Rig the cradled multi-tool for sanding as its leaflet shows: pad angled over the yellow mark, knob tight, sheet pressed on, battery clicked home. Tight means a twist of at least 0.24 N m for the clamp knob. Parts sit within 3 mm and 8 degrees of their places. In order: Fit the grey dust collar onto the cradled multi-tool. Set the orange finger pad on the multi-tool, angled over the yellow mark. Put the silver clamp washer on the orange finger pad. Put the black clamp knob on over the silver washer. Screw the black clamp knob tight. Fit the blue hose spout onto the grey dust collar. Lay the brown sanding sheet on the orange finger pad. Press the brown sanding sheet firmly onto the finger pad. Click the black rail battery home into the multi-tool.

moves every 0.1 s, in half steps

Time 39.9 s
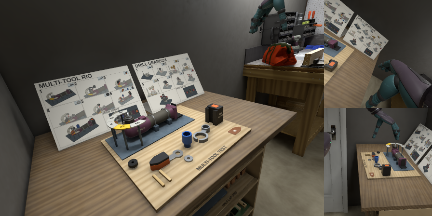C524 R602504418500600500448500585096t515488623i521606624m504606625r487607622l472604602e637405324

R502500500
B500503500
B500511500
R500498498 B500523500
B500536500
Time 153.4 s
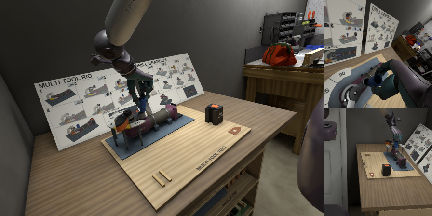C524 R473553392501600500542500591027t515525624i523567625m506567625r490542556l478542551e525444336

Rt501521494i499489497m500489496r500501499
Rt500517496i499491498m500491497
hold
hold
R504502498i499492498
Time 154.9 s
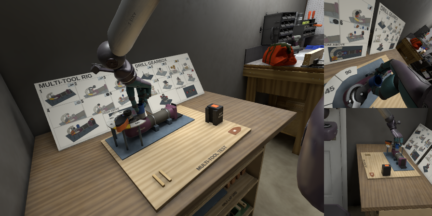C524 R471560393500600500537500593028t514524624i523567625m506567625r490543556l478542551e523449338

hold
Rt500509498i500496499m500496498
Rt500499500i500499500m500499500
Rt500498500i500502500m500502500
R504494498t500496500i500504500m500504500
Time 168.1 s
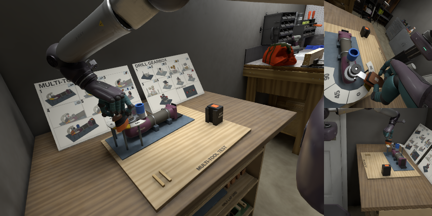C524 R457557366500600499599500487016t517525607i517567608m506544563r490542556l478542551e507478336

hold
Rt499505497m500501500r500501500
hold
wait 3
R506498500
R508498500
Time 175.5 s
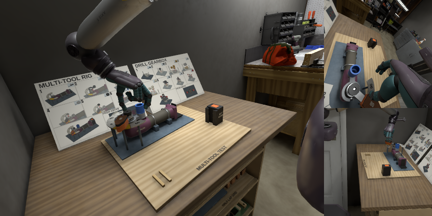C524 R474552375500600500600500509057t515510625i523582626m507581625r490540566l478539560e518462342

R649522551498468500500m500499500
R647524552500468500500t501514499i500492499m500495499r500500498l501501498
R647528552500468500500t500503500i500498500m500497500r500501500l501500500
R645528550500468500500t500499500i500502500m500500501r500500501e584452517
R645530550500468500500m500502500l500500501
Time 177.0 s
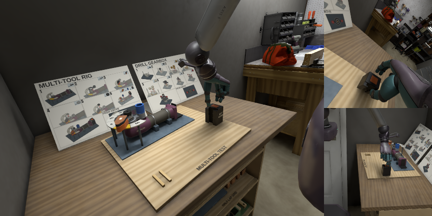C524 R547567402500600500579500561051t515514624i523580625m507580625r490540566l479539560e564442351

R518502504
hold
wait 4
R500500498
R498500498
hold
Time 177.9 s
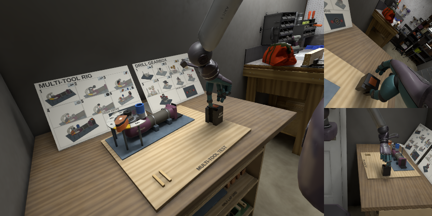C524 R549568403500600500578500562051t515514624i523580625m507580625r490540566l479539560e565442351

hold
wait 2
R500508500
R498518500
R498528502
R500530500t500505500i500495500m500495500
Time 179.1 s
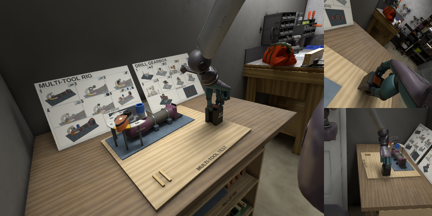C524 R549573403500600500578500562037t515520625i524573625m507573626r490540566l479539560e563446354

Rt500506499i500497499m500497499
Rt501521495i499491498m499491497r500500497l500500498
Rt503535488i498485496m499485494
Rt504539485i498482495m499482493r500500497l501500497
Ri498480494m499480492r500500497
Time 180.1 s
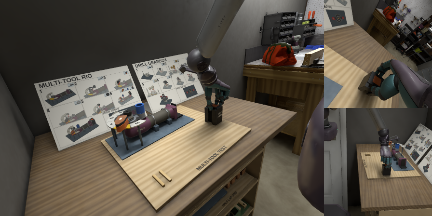C524 R547572404500600500578500562033t515523624i523571625m505571625r490540559l479540554e563446353

R433434535r500501498l500501498
R413428543
R403426550
R397428552r499501499l500501499
R395430554
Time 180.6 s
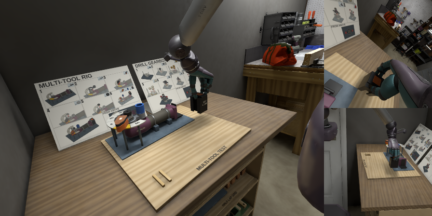C524 R532560412500600500578500562033t515523624i523571625m505571625r490541557l478541551e559445352

R393438554
R397450554r500502499
R411468546
R431486535
R456496521
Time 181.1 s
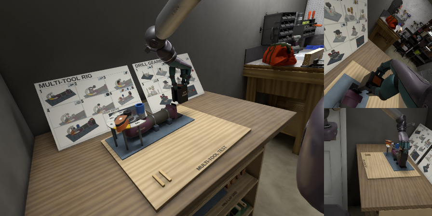C524 R513552422500600500578500562033t515523624i523571625m505571625r490543556l478542551e550451354

R476500510
R490498504
hold
hold
hold
hold
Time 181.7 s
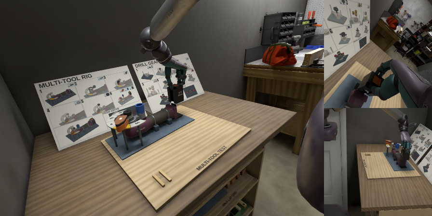C524 R510552424500600500578500562033t515523624i523571625m505571625r490543556l478542551e548454355

R502500500500498500500
R500504502500496500500
R500512502
R502516500
R502520498
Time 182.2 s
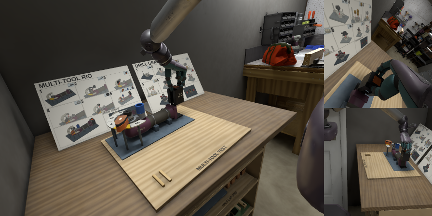C524 R510554424500600500577500564033t515523624i523571625m505571625r490543556l478542551e547455355

R502520498
R502516498
Rt503538485
hold
hold
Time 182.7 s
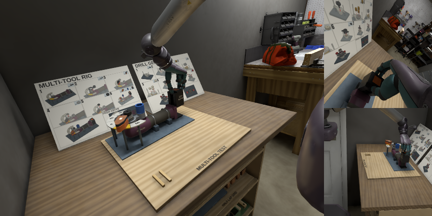C524 R510557424500600500577500564033t515523624i523571625m505571625r490543556l478542551e547457356

hold
R502512498
R502528498
R502544498
R502552500
R502552500
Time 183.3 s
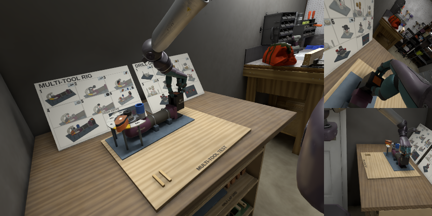C524 R510563424500600500577500564033t515523624i523571625m505571625r490543556l478542551e546460357

R502546498
R502538498
R502534498
R500530498
R500534496
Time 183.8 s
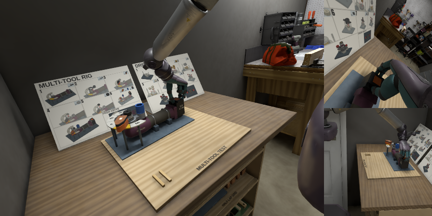C524 R510569424500600500577500564033t514523624i523571625m505571625r490543556l478542551e545465358

R500534498
hold
hold
hold
R500520496
R500510496
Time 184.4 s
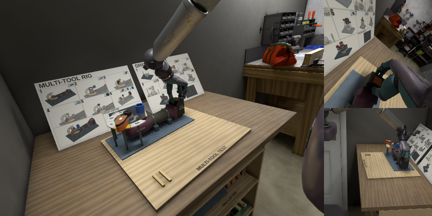C524 R510569424500600501577500563033t514523624i523570625m505570624r490543556l478542551e544466358

R500500496
R500494496
R500492496
R500492496
hold
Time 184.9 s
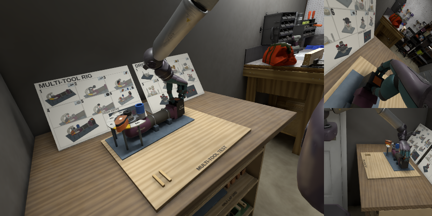C524 R510569424500600500577500563033t514523624i523570625m505570625r490543556l478542551e545465358

R500492498
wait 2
R500496498t502520495i499490498m500490497
R500498498t500499500i500499500m500499500
Rt500498500i500502500m500502500
R500496498t500496500i500504500m500504500
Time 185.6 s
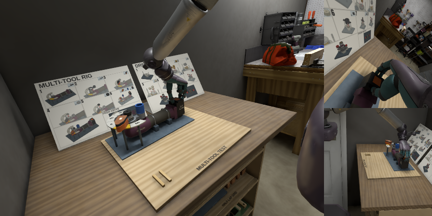C524 R510569424500600500577500564037t514520624i523572625m505572626r490543556l478542551e545464358

R500482498t500490500i500510500m500510500r500499502l500499501
R504462496t501496500i500503500m500503500
R510438484t501489500i501512500m501511500r500498505l501498505
R517420468t501488500i501512500m501512500r500499503l501498505
R527414448r500497504l500499502
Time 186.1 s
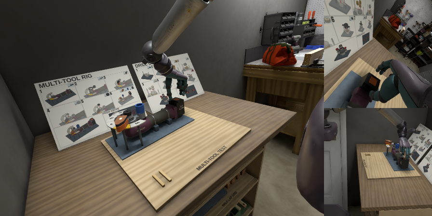C524 R510561423500600500577500564064t515508624i524587626m506586626r490541560l479539555e547458356

R533418431r500498504l500500502e531406459
R533432431
R529446439r500500502
R519464460r500500502l501500502
hold
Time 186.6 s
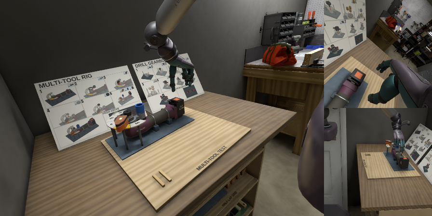C524 R515549411500600500577500564074t515502624i524591625m506591626r490539565l478539558e552443349

R506492490r500501501l500500502
Rr500501501l500500501
hold
hold
R502498498
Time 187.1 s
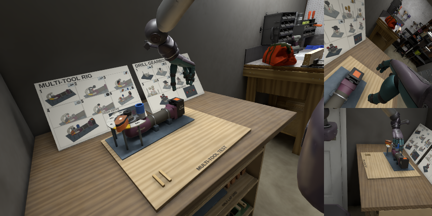C524 R516548410500600500577500564074t515502624i524591625m506591626r490540566l479539559e553442349

hold
hold
hold
hold
hold
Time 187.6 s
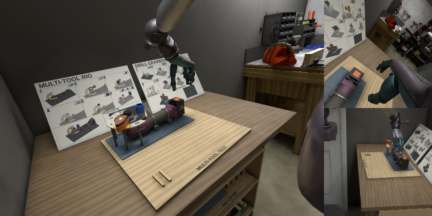C524 R516548410500600500577500564074t515502624i524591625m506591626r490540566l479539559e553442349

done
